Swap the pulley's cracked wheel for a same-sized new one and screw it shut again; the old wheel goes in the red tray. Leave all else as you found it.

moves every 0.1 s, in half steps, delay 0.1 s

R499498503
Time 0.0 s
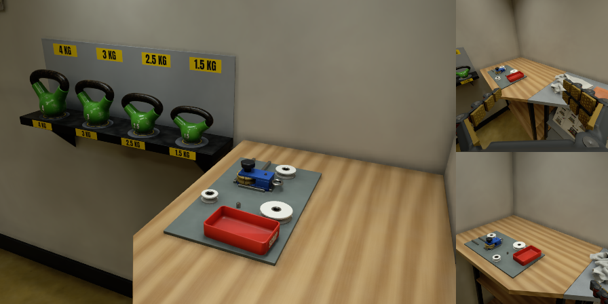C523 R437554331585529544544504410132e372432318

B502501500
B509502500
B517504500
B525506500
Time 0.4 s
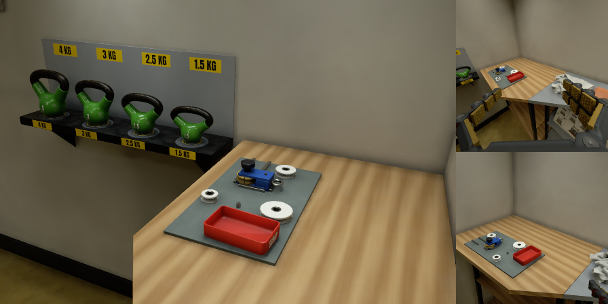C523 R438554334585528544544505410132e373432322

B533507500
B540509500
B545510500
B548511500
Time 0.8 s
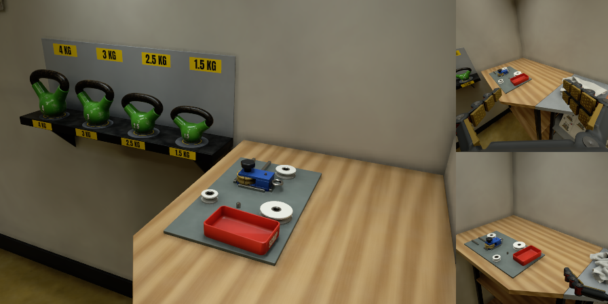C523 R445554351585529544544504410132e380431338

B551512500
B552512501
B552512501
B550511500
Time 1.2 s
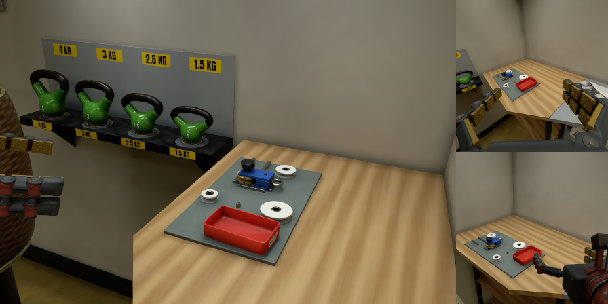C523 R454554372585529544544504411132e389432359

B547510500
B543509500
B537508500
R498496501 B529507500
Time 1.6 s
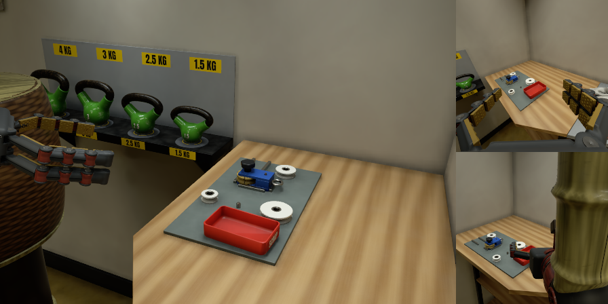C523 R462554390585529544544504410132e396432376

B521505500
B513503500
hold
hold
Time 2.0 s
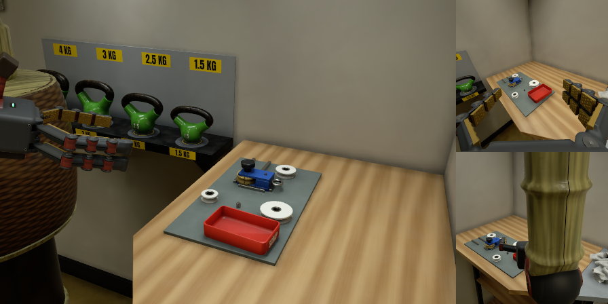C523 R465554396585529544544504410132e399432382

R498498501500498500460 B500500500
R505498513500492504460
R516498528500484511460
R523498540500474515500
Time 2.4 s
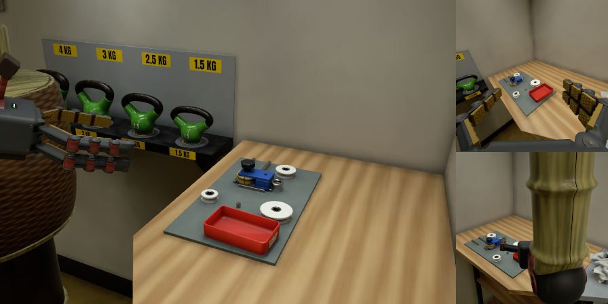C523 R466554398581532549549507413131e401430384

R526500543499470518460
R528502543499468518460
R527502541499468518460
R526502543497470519460
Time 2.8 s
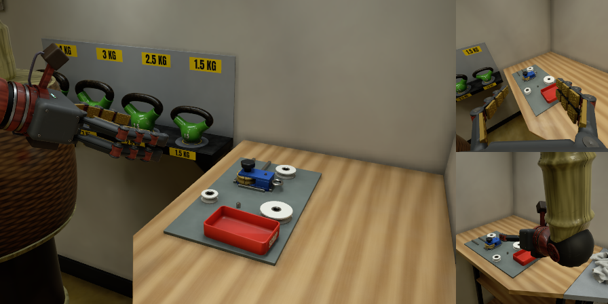C523 R472555406563542566567514427099e412427389

R527502545494470517468
R527502547492470518500
R527504547490470519500
R529504545488470518500
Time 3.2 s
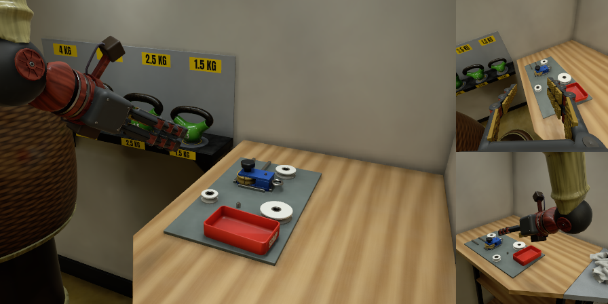C523 R478557416540553575580521443068e422424398

R527506545488472518500
R529506545485472517500
R529508546483472516500
R529508546482472514500
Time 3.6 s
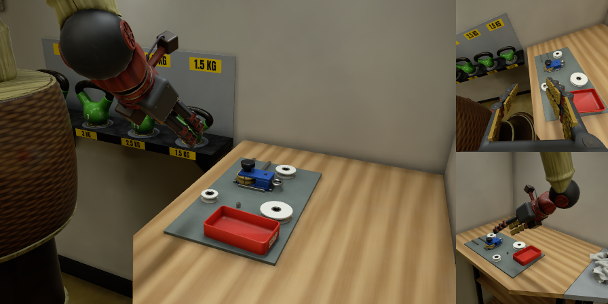C523 R485559425515565574587526459068e432423408

R527512547479474513500
R531512546478474511500
R531512546478474509500
R530512544475474508500
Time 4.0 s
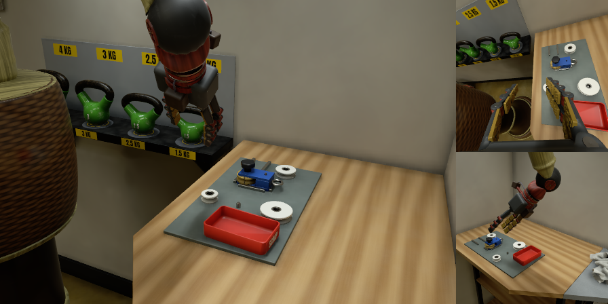C523 R492562436495577563592529473068e442423420

R530514544474476504500
R531516546475476501500
R532516548474476500500
R534516547473476496500
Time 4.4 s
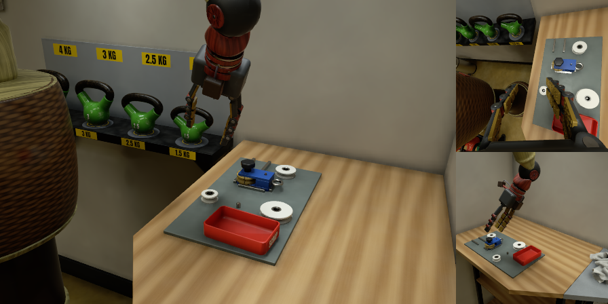C523 R500566446482588545595527485068e448423433

R534518547473476491500
R535522549474476489500
R535522549476478488500
R536524548477478486500
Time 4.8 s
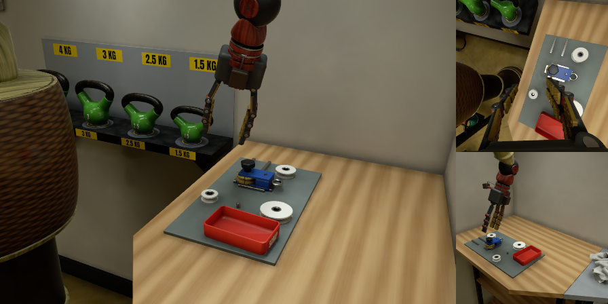C523 R508571457482596523598519498068e453425447

R536524548477478481500
R536526548479478480500
R536524546481478480500
R530518538484482483500
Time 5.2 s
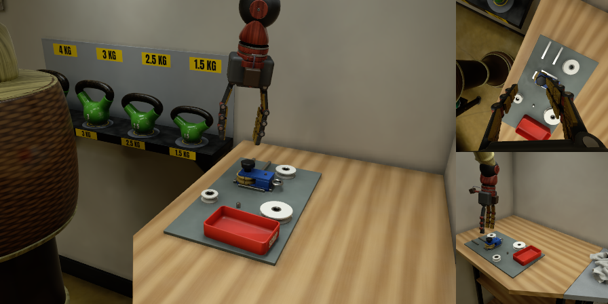C523 R517578468493600505599506513068e455427460

R520512529490488487500
R508506514494494491500
hold
hold
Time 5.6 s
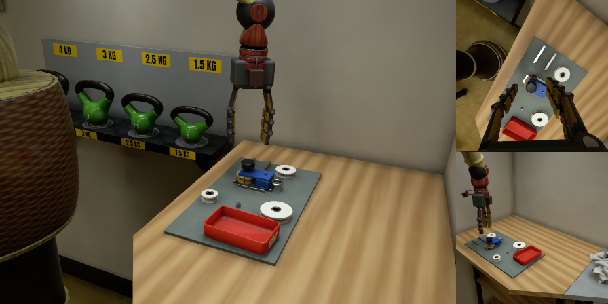C523 R520580472500600500598500518068e455428464

hold
hold
hold
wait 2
R496494500
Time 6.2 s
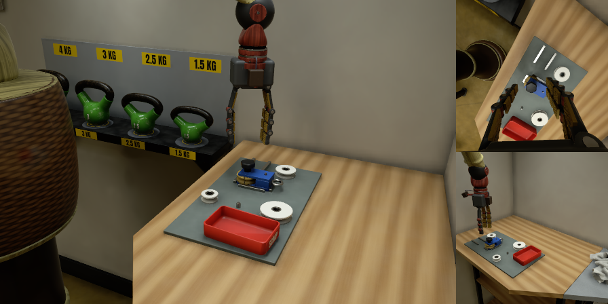C523 R520580472500600500598500518068e455428464

R495492498
R496494500
hold
hold
R497512488500502500476
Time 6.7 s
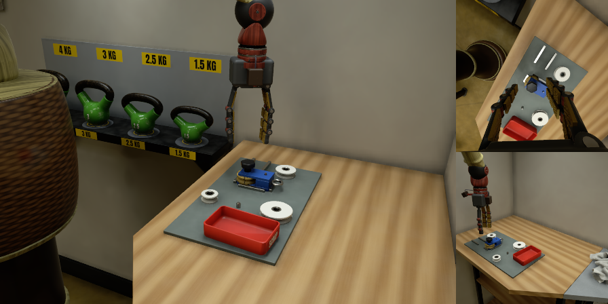C523 R520580472500600500598500518068e455428464

R499530477499504498500
R499542475499504498500
R500542478499504498500
R499538487
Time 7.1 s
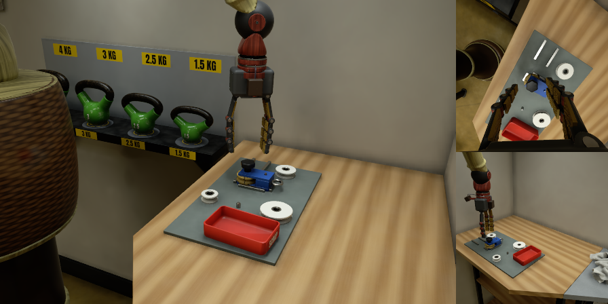C523 R520587467500600500599500516065e459433462

R498530494
R497516499
hold
hold
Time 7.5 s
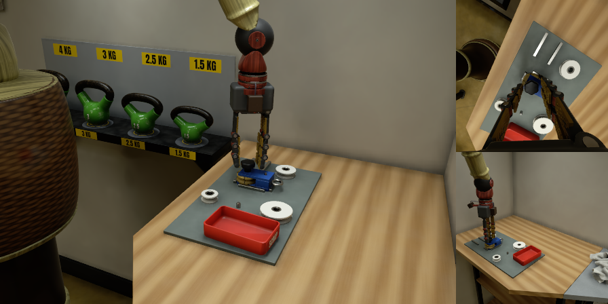C523 R520593466500600499599500515043e461436462

R497494499500500500460
R497496499500500500460
R498496501500500500460
hold
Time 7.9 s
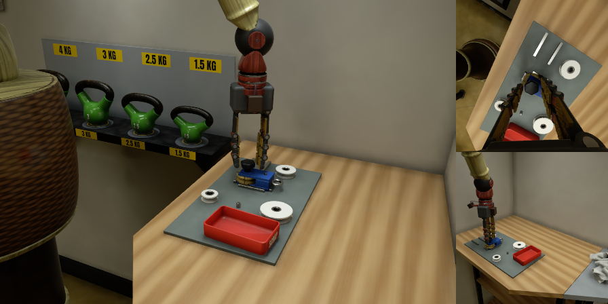C523 R520593466500600499599500515044e461436462

hold
R497496499500500500460
R497496499500500500464
R497496499
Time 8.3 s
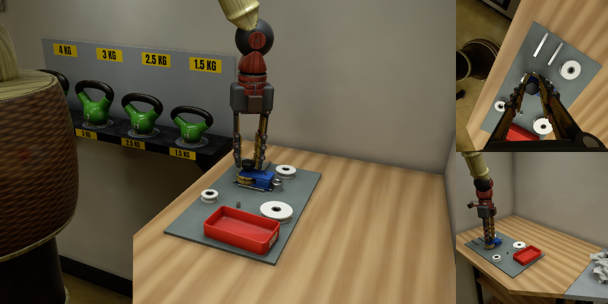C523 R520593466500600499599500515033e461436462

hold
hold
hold
hold
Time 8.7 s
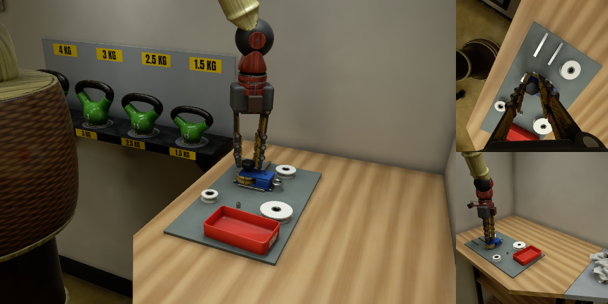C523 R520593466500600499599500515032e461436462

R497496499500456500500
R497496499500410500500
R497496499500394500500
R499496498500394500500
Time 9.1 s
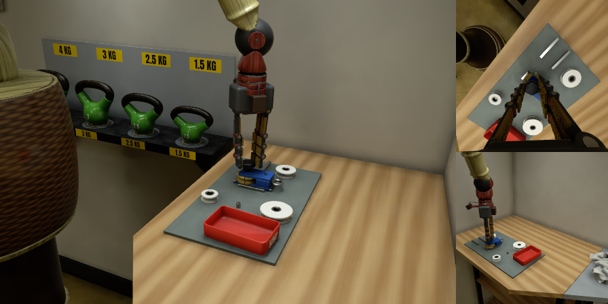C523 R520593466500600499584500555032e461436462

R500496500501394502500
R500496500501392502500
R498496501501392502500
R498496501500394500500
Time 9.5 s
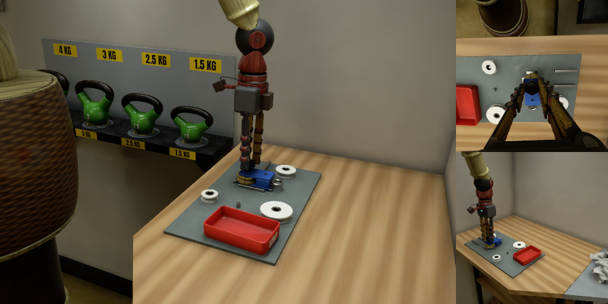C523 R520593466500600499518501598032e461437462

R498496501500394500500
R497496499501392502500
R497496499501392502500
R497496499501394502500
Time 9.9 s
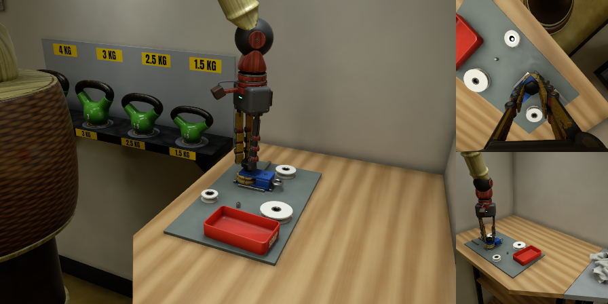C523 R520593466500600499442501581032e461436462

R498498501501394502500
R498498501501394502500
R496498501501392502500
R496498500501392502500
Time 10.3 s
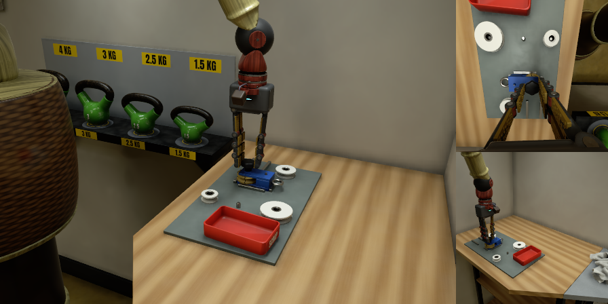C523 R520593466500600498401501515032e461436462

R496498500501394502500
R496496500501394502500
R496496500500392504500
R496496500499392503510
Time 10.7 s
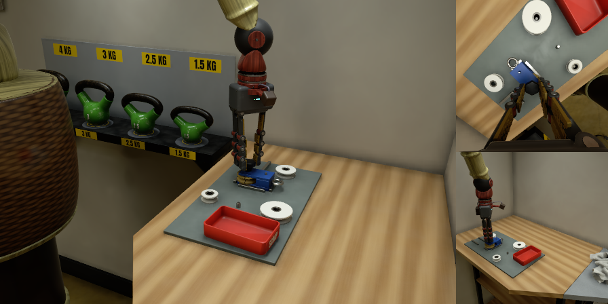C523 R520593466501600498421500439032e461436462

R496496500501394502500
R496496500501400502500
R497496499501438502500
R497496499500478500500
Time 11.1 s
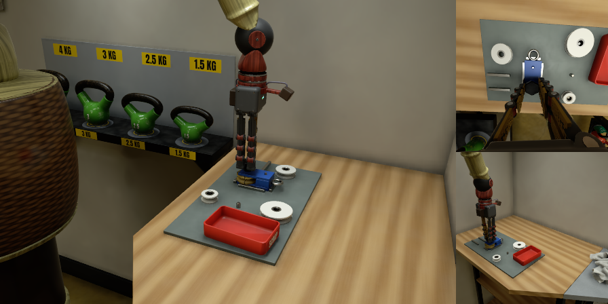C523 R520593466500600499483499401032e461436462

hold
hold
hold
hold
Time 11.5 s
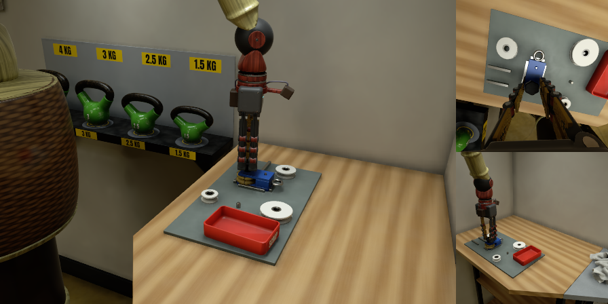C523 R520593466500600499487499401042e461436462

R497498499500546500500
R497498499499592498500
R496496500499610498500
R496494501499610498500
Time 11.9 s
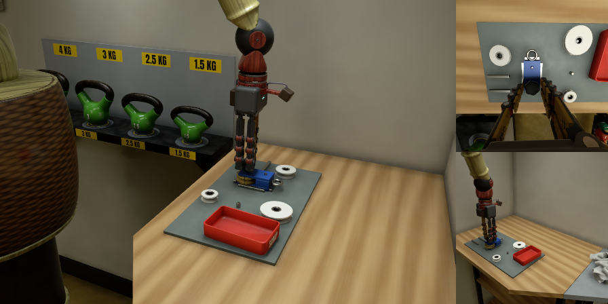C523 R520593466500600498446499416042e461437462

R498496501499610498500
R497496499499610498500
R497496499500610500500
R497496499499610498500
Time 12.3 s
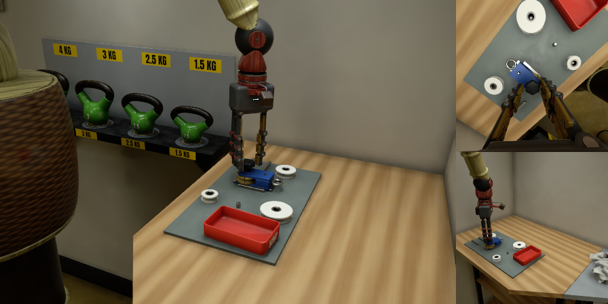C523 R520593466500600498401500483042e461437462

R497496499499610498500
R498496501499610498500
R497496499499612498500
R497496499499610498500
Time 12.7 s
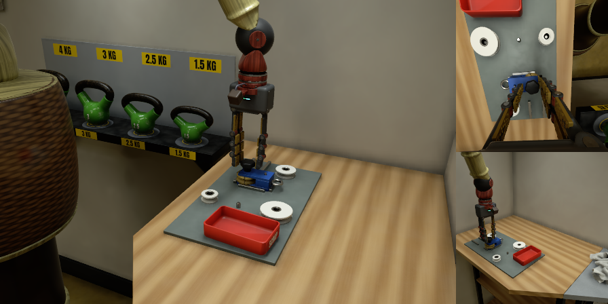C523 R520593466500600498421501561042e460437462

R497496499499610498500
R497496499499610498500
R498496501501610497500
R498496501501610497500
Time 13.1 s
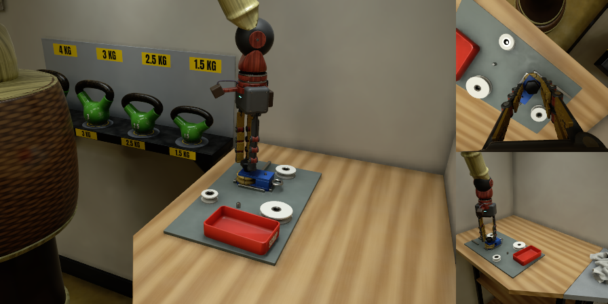C523 R520593466500600499492501600042e460437462

R496496500500610500500
R496496500500610500500
R497498499499610498500
R497498499499610498500
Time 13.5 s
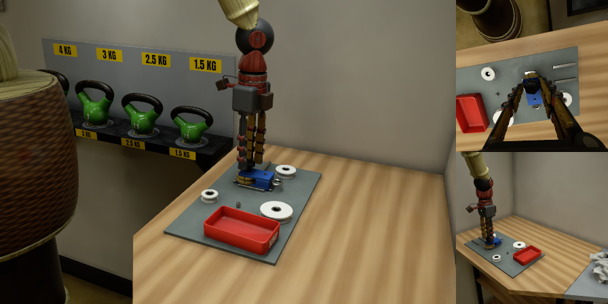C523 R520593466500600499569501573042e460437462

R497496499499610498500
R497496499499610498500
R496496501499610498500
R496496501499610498500
